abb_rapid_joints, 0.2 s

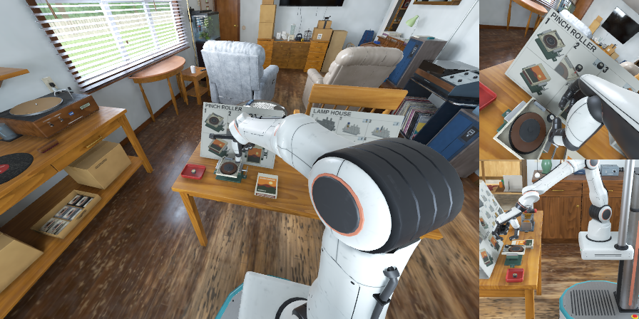R joints -31 12 105 -36 32 36, 623 309 104, 3 5 -100, 99 14 4, 15, tips 24 41 155, 24 92 157, 9 62 105, -14 57 93, -30 56 85. Torso joints 367. Camera 22 175 658, 71 15 -69, 21 -98 0
MoveAbsJ [-31.1,12.3,105.2,-35.8,32.0,36.3], vmax, fine, tool0;
g_MoveTo 14.7;
Set_thumb [24.4,41.0,155.2];
Set_index [24.5,92.4,156.9];
Set_middle [8.9,61.6,105.0];
Set_ring [-13.9,57.4,93.1];
Set_little [-30.3,55.7,84.6];
Set_torso [366.6];

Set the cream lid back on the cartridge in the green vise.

MoveAbsJ [-31.1,11.2,103.4,-34.3,35.0,32.9], vmax, fine, tool0;
g_MoveTo 14.8;
Set_thumb [24.5,41.1,155.2];
Set_index [24.5,91.4,156.8];
Set_middle [8.8,61.8,105.3];
Set_ring [-14.0,57.7,92.7];
Set_little [-29.9,55.7,84.6];
